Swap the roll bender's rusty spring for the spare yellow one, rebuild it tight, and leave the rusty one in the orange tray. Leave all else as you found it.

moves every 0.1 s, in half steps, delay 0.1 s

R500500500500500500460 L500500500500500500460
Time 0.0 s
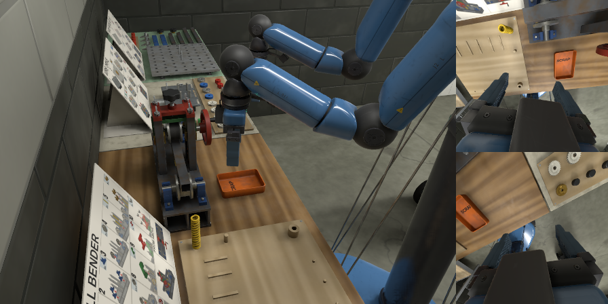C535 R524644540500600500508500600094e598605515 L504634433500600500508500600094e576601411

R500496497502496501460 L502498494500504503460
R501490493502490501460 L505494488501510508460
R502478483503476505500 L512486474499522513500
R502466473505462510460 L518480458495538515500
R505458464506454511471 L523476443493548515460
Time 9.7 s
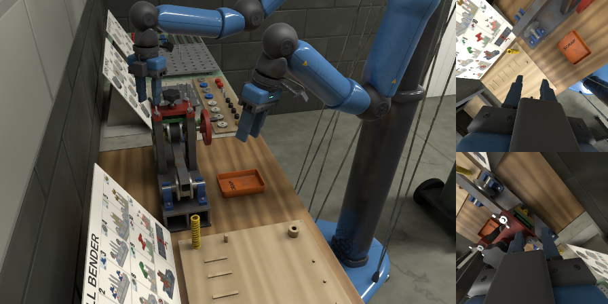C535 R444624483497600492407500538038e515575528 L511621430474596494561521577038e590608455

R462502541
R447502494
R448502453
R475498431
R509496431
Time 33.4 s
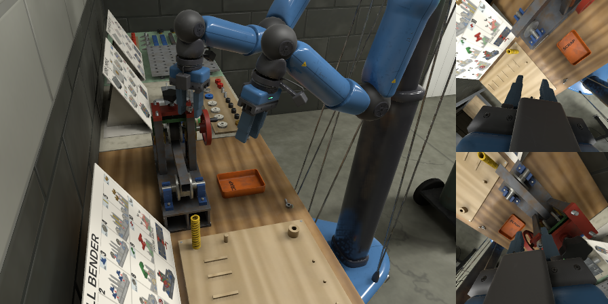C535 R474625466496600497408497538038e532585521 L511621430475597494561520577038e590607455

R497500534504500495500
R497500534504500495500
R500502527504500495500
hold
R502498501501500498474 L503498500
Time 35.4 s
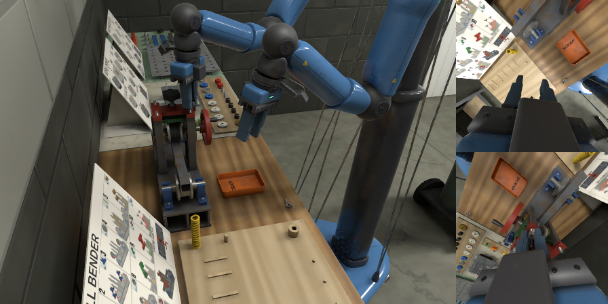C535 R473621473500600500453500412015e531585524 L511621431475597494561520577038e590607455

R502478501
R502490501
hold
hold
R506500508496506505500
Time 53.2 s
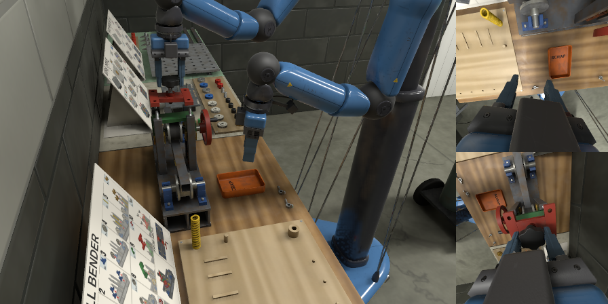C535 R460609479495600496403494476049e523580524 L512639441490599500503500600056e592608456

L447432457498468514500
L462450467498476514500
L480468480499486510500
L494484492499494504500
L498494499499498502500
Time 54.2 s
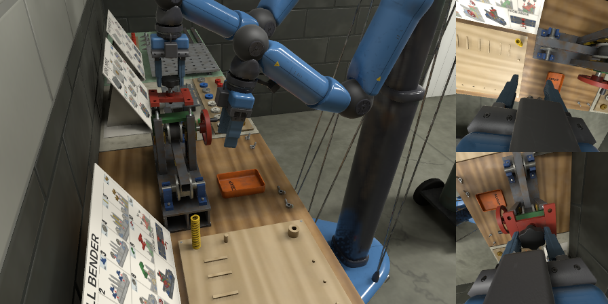C535 R460609479495600496403494476049e523580524 L499622430480598495475500597056e578605452

L504498501
hold
L503498503
hold
hold
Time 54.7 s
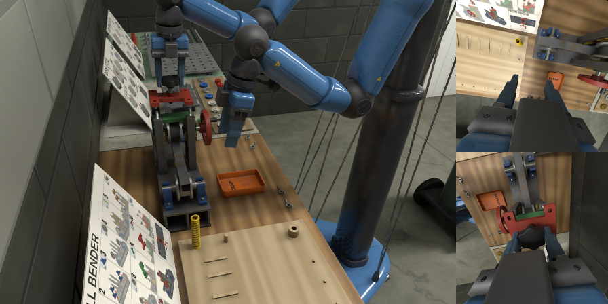C535 R460609479495600496403494476049e523580524 L499622430480598495476500597056e578605452

R497492516499500504500 L492498509
R493492536496500507500 L480496520
R485492563494500510500 L462492538501500498500
R475492590492500512500 L443490556503500497500
R471492607495500512500 L433488569504500495500
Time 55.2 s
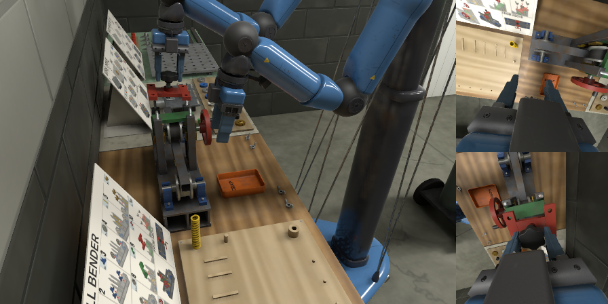C535 R457608488489599493404487476049e524584530 L492621436481598496476499597056e574604453

R474498610499500510500 L426488573504500493500
R501516596502500507500 L426488576505500491500
R534536577503500503500 L430490577505500488500
R560552552505500497500 L438494581504500483500
R575560536505500494500 L444496586504500480500
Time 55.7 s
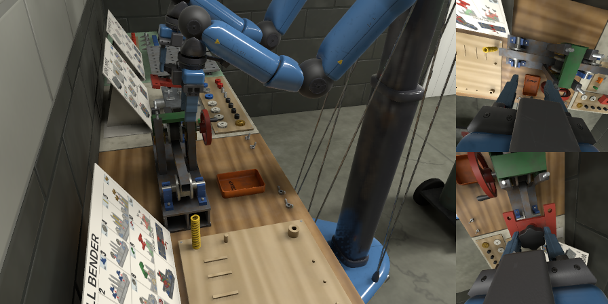C535 R457615515483598493405482476049e531594544 L472619458491600499475499597056e553594458

R582562531504500495500 L452496586502500486500
R580564533504500498500 L459498578
R582566534502500504500 L470500559
R583568532498500509500 L484498537
R576576529498500509500 L495498515
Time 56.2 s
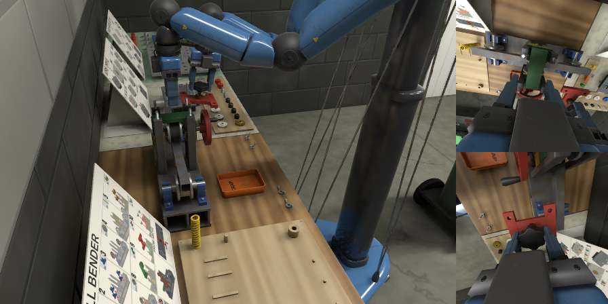C535 R479634524483598495405482476049e554605554 L460619477500600500475500597056e538581467

R564586521499500507500
R548596515499500504500 L503500497
R533602510
R523600507
R519592506
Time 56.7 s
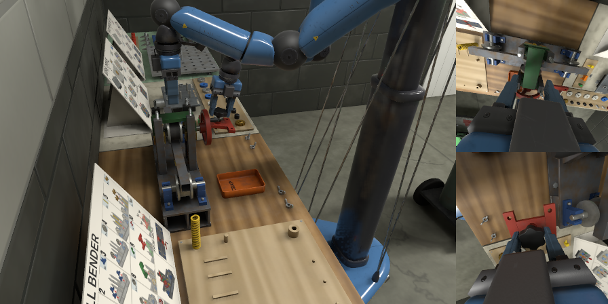C535 R493662529478597494406478476049e578608564 L460619478500600500475500597056e537580468

R515564505
R509536502
R504510498
hold
R501494498
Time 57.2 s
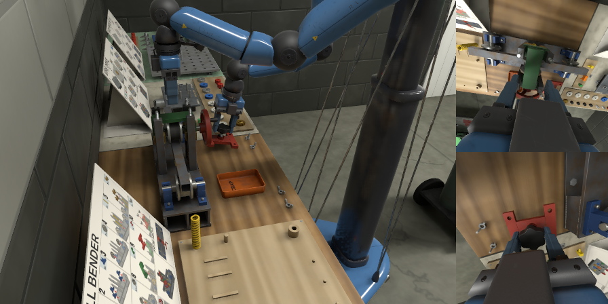C535 R495675529479598494405478476049e580608565 L460619478500600500475500597056e537580468

hold
hold
hold
R502504501 L502510501
R502516501500500503500 L502524501
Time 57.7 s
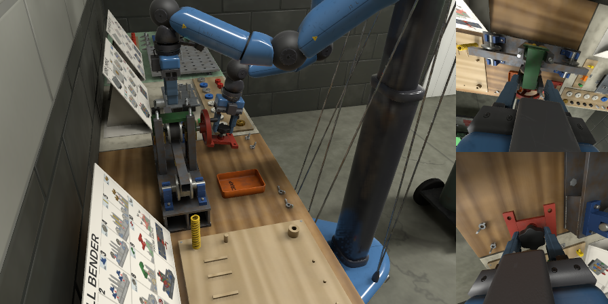C535 R495676529479598494405478476049e580608565 L460619478500600500475500597056e537580468

R501520498 L500536500
R501518498 L501540498
R500506500 L501542498
R502502501500500500513 L500542500
L502536501
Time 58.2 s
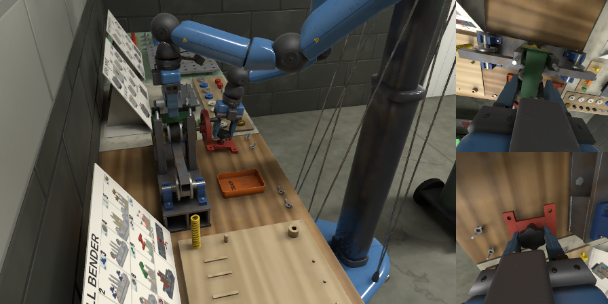C535 R495681529478597494406478476049e580608565 L459630478500600500475500597056e538581468

L502528501
L500516500
L500504500500500500460
L500498500500500500460
L500498500500500500460
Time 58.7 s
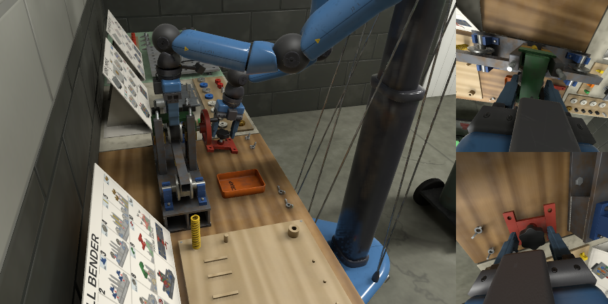C535 R495681529478597494406477476062e580608565 L460636479500600500475500597056e539582468

hold
L501498498500500500460
L502498501500500500490
R502496501 L502496501500500500490
R504484501 L502486501500500500490
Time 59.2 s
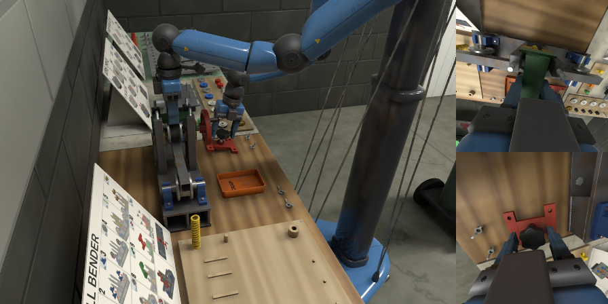C535 R495681529478597494406477476062e580608565 L460636478500600500475500597040e539582468

R507464501 L502470501
R509432505 L499440502
R506406508498500499491 L499418502
R484396510498500496500 L502404501
R454396510501500493500 L502406501
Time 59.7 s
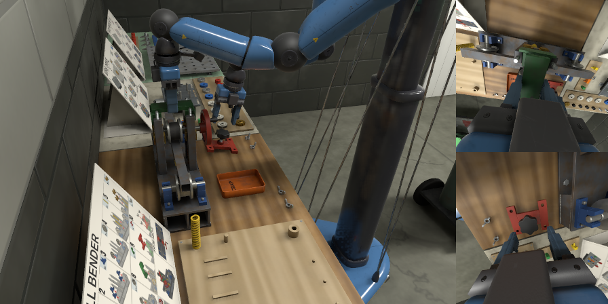C535 R496664530479598494405478476062e582608566 L460624478501600500475500597040e538581468

R434400509502500491500 L500430500
R424406508502500491500 L498458499
R421406508499500492500 L498478499
R426408510499500492500
R430410511500500497500
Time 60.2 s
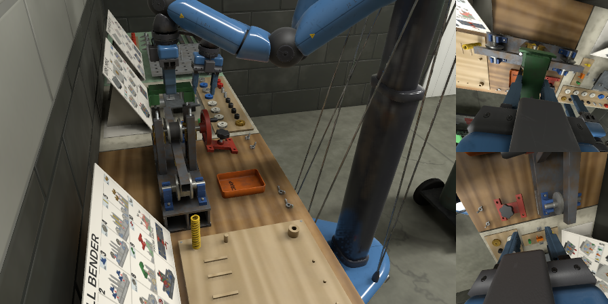C535 R476637533486599494404485476053e560607558 L459612478500600500475500597040e535578468

R437418509499498502500
R455438506498500506500
R472462505499500507500
R489480504499500504500
hold
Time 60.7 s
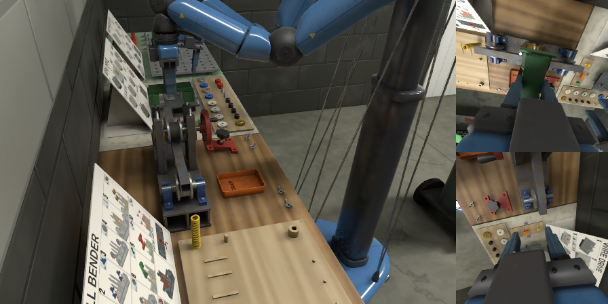C535 R462621535484598493405483475053e541601555 L459612478500600500475500597040e535578468

hold
R503500500
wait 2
R504498501 L502488501
R506498502
L504490501
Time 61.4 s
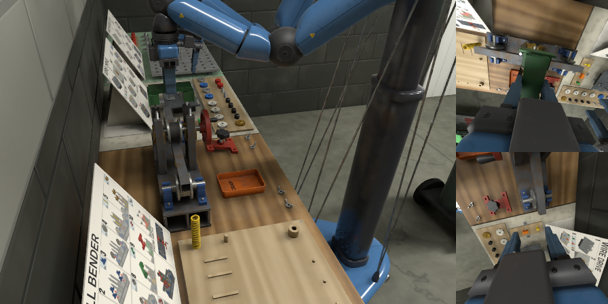C535 R462621535484598492405482476053e541601555 L459612478500600500475500597040e535578468

hold
hold
hold
R500498484 L506490484502500504500
R498496466 L513490464501500508500
R493494438503500497500 L522490432499500513500
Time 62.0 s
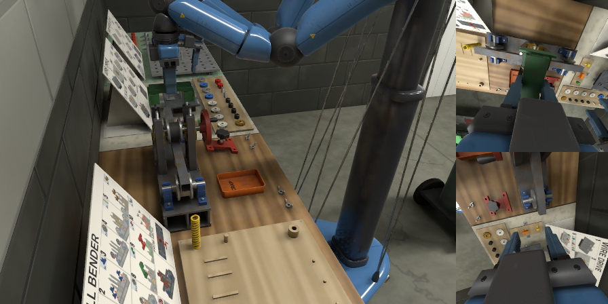C535 R462621534484598492405482476053e541601555 L460612477499600501475499597040e536579467

R488492410505500494500 L530490404501500517500
R488492392505500491500 L539496388500500516500
R489492385505500488500 L549506389498500511500
R493494386506500484500 L564520402496498505500
R502498388507500482500 L575534417
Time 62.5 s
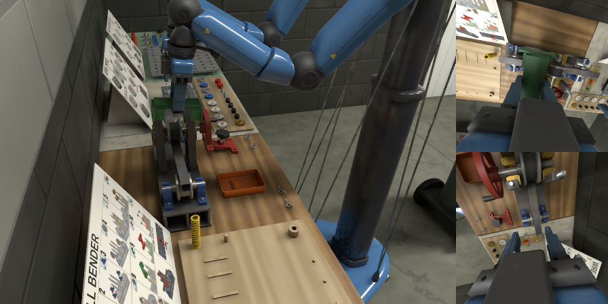C535 R459620512490599496404489475053e531593542 L467612455486599501476496597040e549591456

R510500394504500490500 L581540425497500497500
R512500404500500497500 L585540426497500495500
R511500430 L585540426497500492500
R508500457 L584542425498500490500
R506500481 L582542423502498489500
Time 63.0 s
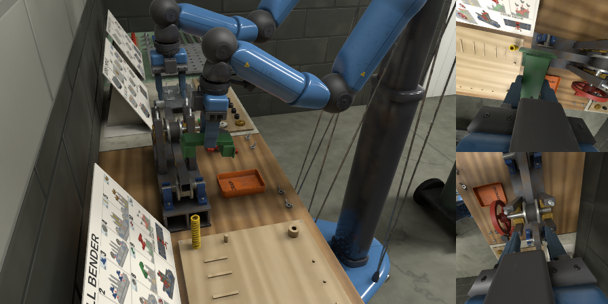C535 R460620481500600500403500475053e523581526 L490626429489599498476499597040e567601449

R501498496 L583542426503498487500
L580544429502500489500
L579550428502500489500
L573562434
L565574440
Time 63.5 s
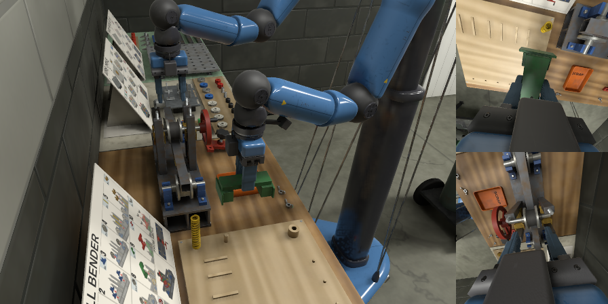C535 R460620479500600500403500475053e523580525 L512641407500600501475499597040e579604445

L553588451
L541596462
L531598471
L522590477
L515564486
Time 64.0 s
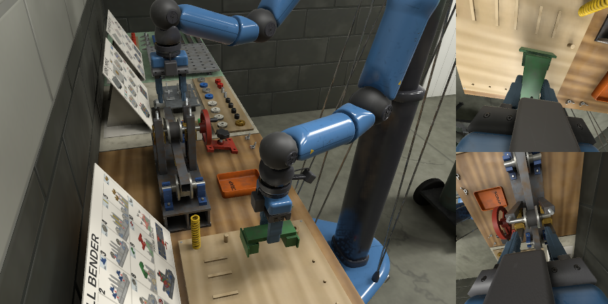C535 R460620479500600500403500475053e523580525 L525668394500600501475499597040e587606445

L509536492
L504512498
hold
R503498503
hold
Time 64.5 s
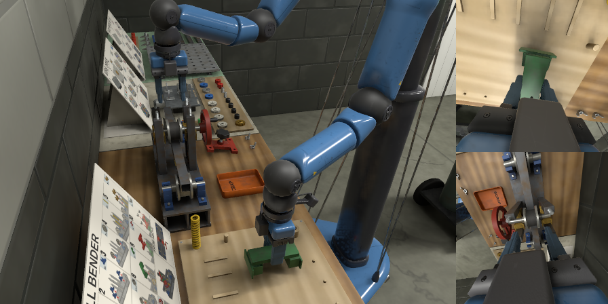C535 R460620479500600500403500475053e523580525 L528679391501600501475499597040e586606444

hold
hold
R500498503 L500492500
L499492502
hold
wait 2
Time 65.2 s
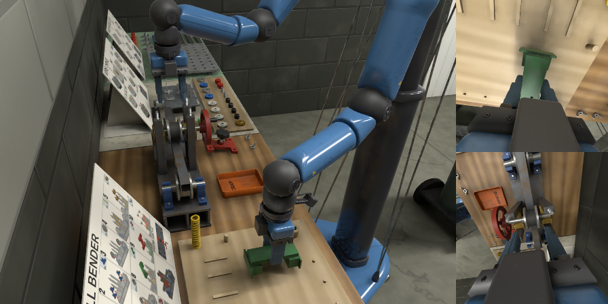C535 R460620479500600500403500475053e523580525 L527679391501600501475499597040e586606444

R500510503 L502502501
R500524503 L502512501
R503536503 L502516501
R502542501 L500514500
R502544501 L502506501
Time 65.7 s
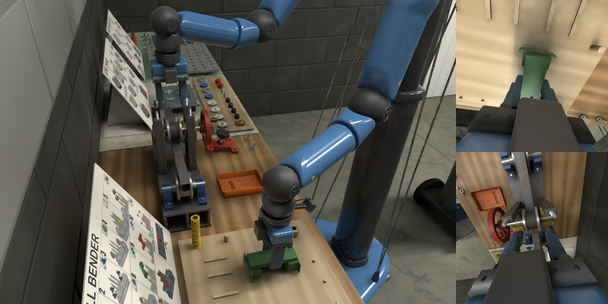C535 R460627479500600500403500475053e524581525 L527684391501600501475499597040e585605443

R503542503 L502502501500500500516
R503542503
R502544501
R498538499
R498530499
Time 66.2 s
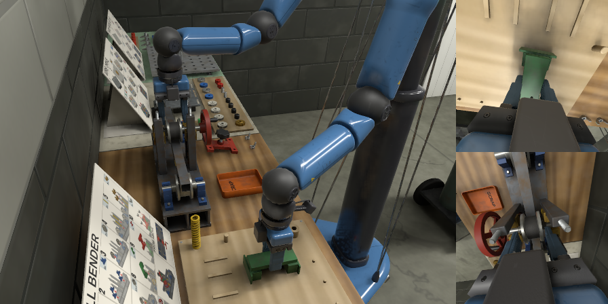C535 R460639479500600500403500475053e525582526 L527684391501600501475500597040e584605442

R500514500
R502502501500500500460 L502498501
R502498501500500500460 L502484501
R500498500500500500460 L502466501
L497438503503498500500
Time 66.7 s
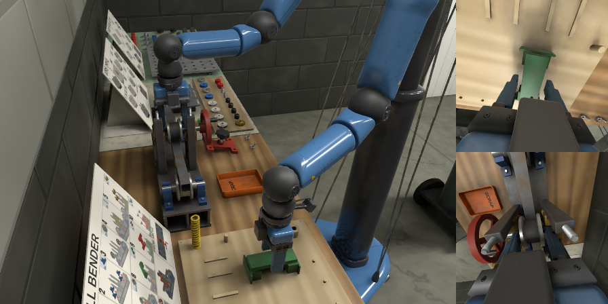C535 R460642479500600500403500475046e525582526 L527682391501600501475500597056e585605443

R500498500500500500460 L493416508505492497489
L483416522514474491500
L472430539523458486500
L465444546530450484500
R500496500 L464454548531448482500
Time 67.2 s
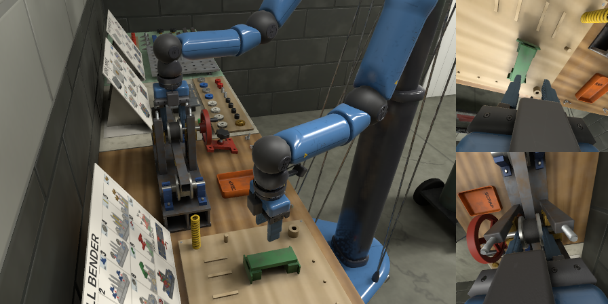C535 R460642479500600500403500475042e525582526 L523662398506599514453490588045e582604441

R502484501 L464458551531446482500
R502464501 L462456549530446487500
R498430499 L462454549528444492500
R501404498 L464454551525440498500
R504388501 L465454549528440495500
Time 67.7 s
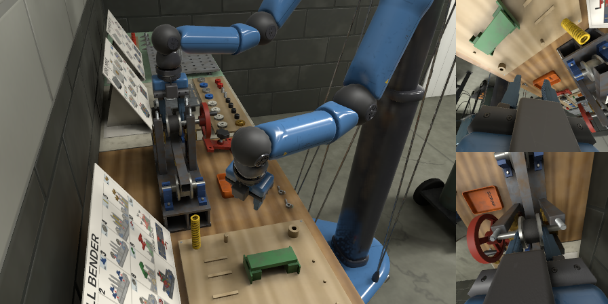C535 R459634479500600500403500475042e525582526 L511650411502590543414479547045e574601436

R504392501 L464454548533442489500
R501418498 L459454547537446485500
R501448498 L458456546541452480500
R500472500 L459458541539460476500
L463462537534468476500
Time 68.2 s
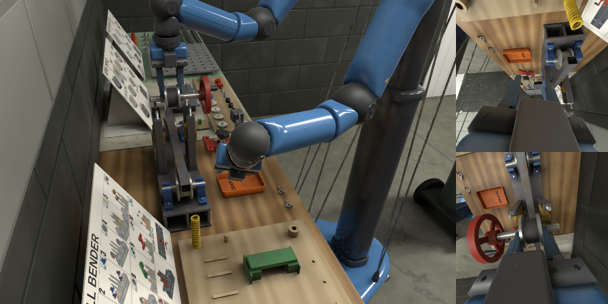C535 R460614479500600500403499475041e522579524 L500638424486573567401487493045e572600435

R502488501 L476472527523476486500
L488482516514482493500
L498490509
hold
hold
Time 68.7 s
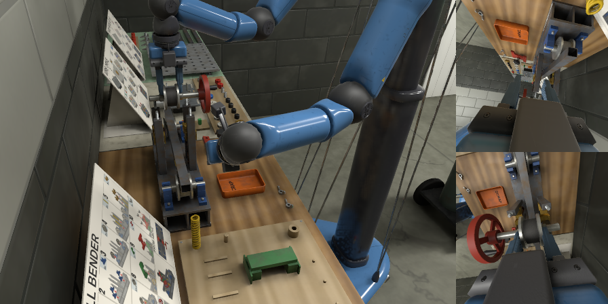C535 R459614479499600500403499475041e522579524 L495633429482564575403500476045e570599434

hold
hold
hold
L504498501
R506488500 L506498502
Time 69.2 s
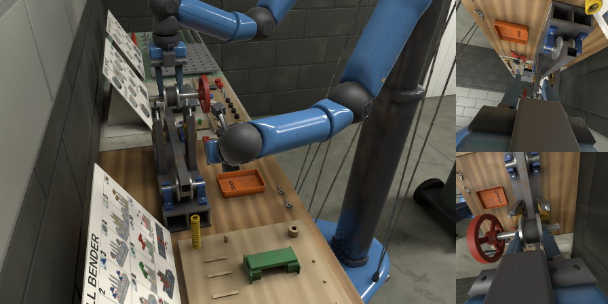C535 R459614479500600500403499475041e522579524 L495633429481564575403500476045e570599434

hold
hold
L503498500
hold
R501490508 L499498507
R496490523 L492500522
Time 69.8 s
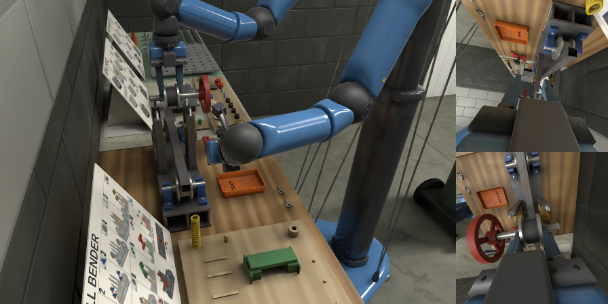C535 R459614479499600500403499475041e522579524 L495633429481564575403500476045e570599434

R486490546 L481504547
R474490573500500500500 L464508575
R463490595499500502500 L453512594
R459488605497500503500 L449514604500498500500
R459490605 L448514603
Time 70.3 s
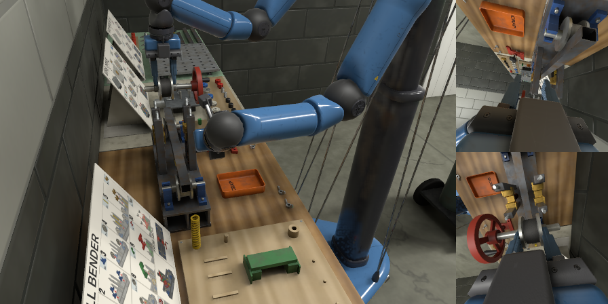C535 R452614497498600499403498475041e520581532 L486636447482564575403500476045e568599440

R463490598502500501500 L450512597
R471488576 L460508579
R482488548 L475506553
R493488523 L488502526
R502488507
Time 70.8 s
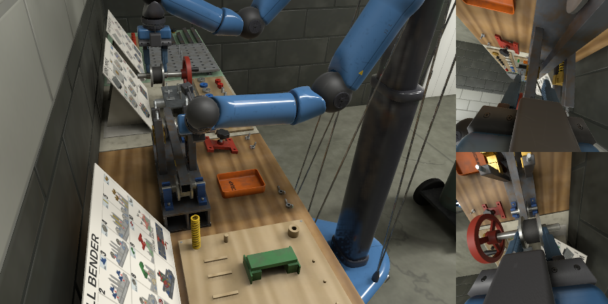C535 R443614518497600499403496475041e517583542 L474639469481564575403500475045e563598447

hold
hold
L504498501
L503498503
hold
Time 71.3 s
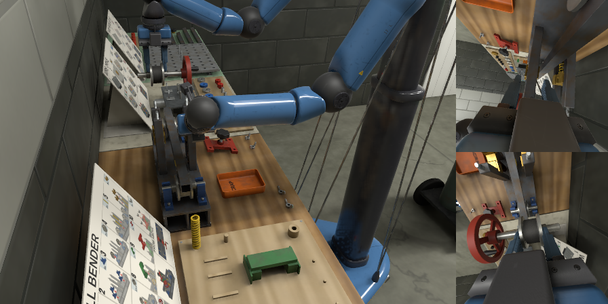C535 R443614518496600499403496475041e517583543 L474639469481564575403500475045e562598447

hold
hold
hold
hold
R506488500 L504496498
hold
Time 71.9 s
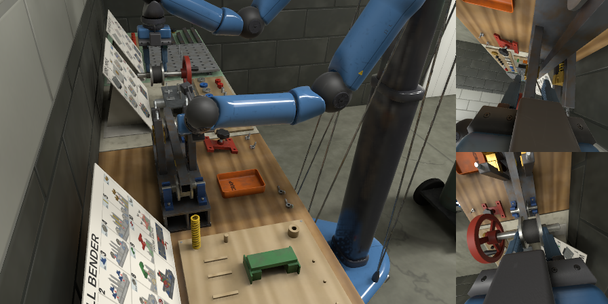C535 R443614518496600499403496475041e517583543 L474639469481564575403500475045e562598447

hold
hold
L502506510
L499516520
L496524529
L495526533
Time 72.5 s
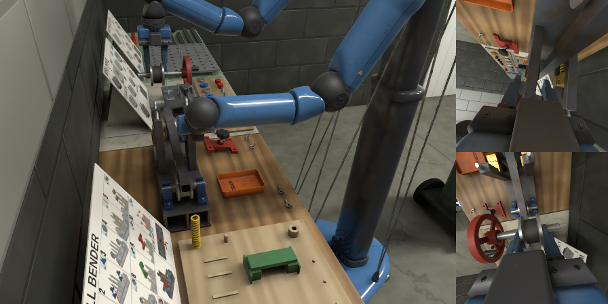C535 R443614518496600499403496475041e517583543 L473641471481564575403500475045e562598448

L496522529
L497518521
L499510513
hold
hold
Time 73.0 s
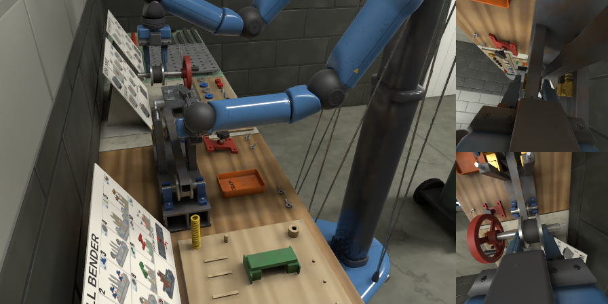C535 R443614518496600499403496475041e517583543 L472647478481564575403500475045e561598450

L504496501500500500460
L504498501500500500460
L503498500500500500460
L503498500500500500465
L503494500
L503482500
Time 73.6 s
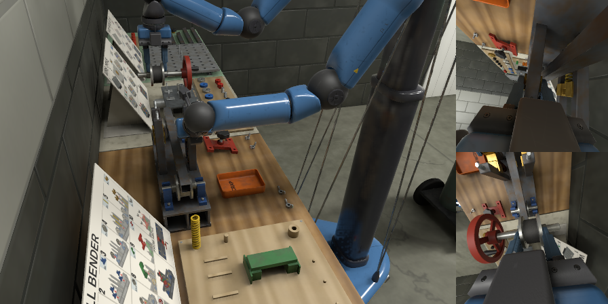C535 R443614518496600499403496475041e517583543 L472647478481564575403500475033e561598450

L503460500
L503432500
L504410498
L504402498
L504404498
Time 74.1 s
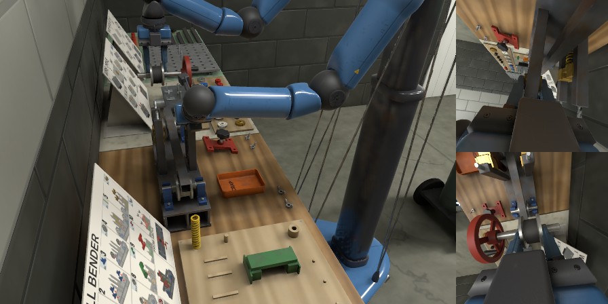C535 R443614518497600499403496475041e517583543 L472634478481564574403500475033e562598450

L503424500
L503450500
L503474500
hold
hold
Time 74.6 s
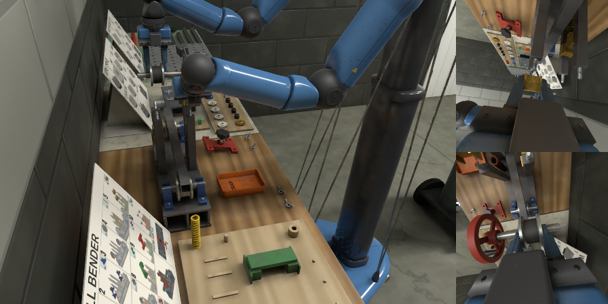C535 R443614518497600499403496475041e517583543 L472618478481564574403500475033e560597450

hold
hold
hold
L504496501
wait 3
L520494504
L540494508
R506488500 L566496515
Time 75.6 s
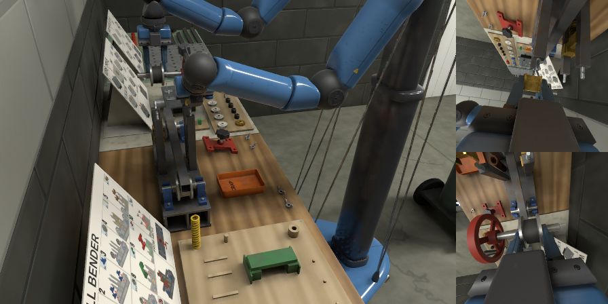C535 R443614518497600499403496475041e517583543 L474618478481564574403500475033e561598450

L589500522502500501500
L600518531
L596540539
L570568542
L544590541
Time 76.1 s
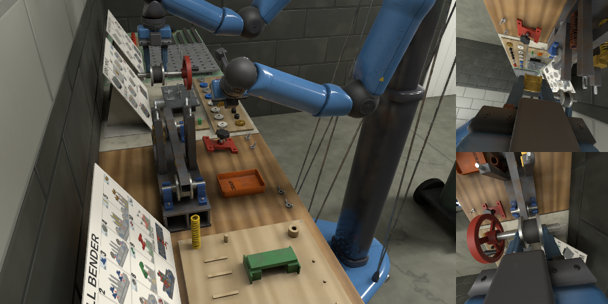C535 R443614518496600499403496475041e517583543 L495623485481564574403500475033e583606455

L530600539
L523604538
L521606534
L519606530
L517608523
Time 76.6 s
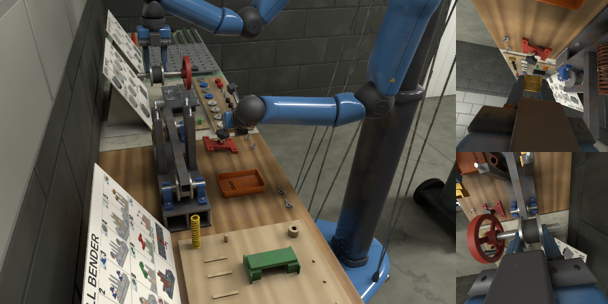C535 R443614518497600499403496475041e517583543 L503655497481564575403500475033e594608458

L512608513
L506602505
L502592501
L500570500
L501546498
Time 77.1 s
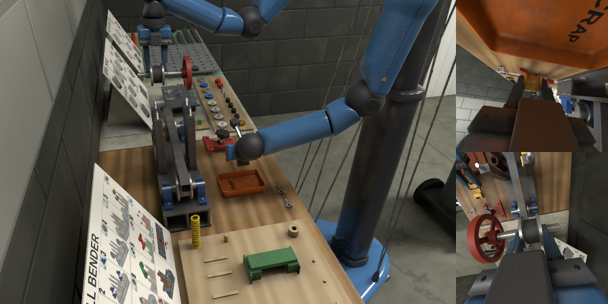C535 R443614518496600499403496475041e517583543 L505683500481564575403500475033e588607458

L503532497
L504522498
L503510500
L503502500499500502512
hold
